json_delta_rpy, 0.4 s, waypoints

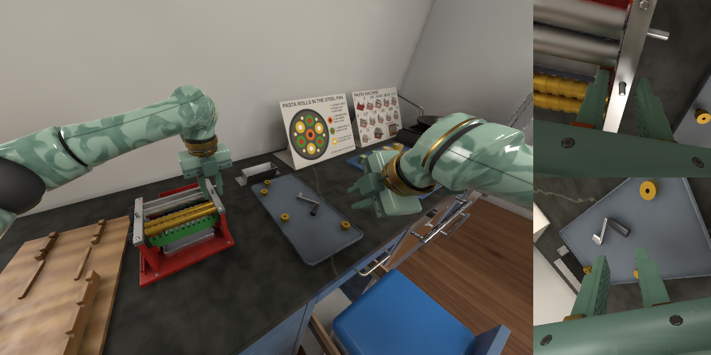R 478 -208 1082, 56 12 -82, -82 -8 -57, 26. L 541 138 1051, 0 0 -100, 49 -87 0, 26. Base. Head -1 34. Camera 172 -1 1349, 82 -1 -57, -1 -100 0

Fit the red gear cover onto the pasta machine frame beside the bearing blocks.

{"right": {"position": {"x": -0.1, "y": 0.0, "z": 0.3}}, "left": {"position": {"x": 3.2, "y": 1.5, "z": 19.7}, "rotation": {"roll": 0.1, "pitch": -0.1, "yaw": 0.0}}, "base": {"forward": 0.1, "left": -0.2, "turn_left": 0.0}}
